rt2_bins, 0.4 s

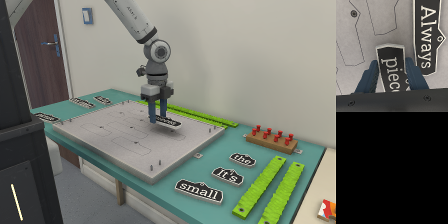R -140 -464 864, 1 0 -100, 3 -100 0, 41. Base. Camera -698 75 1183, 64 -68 -36, -73 -69 0

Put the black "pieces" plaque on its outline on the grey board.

0 115 131 116 128 128 128 175 128 128 128
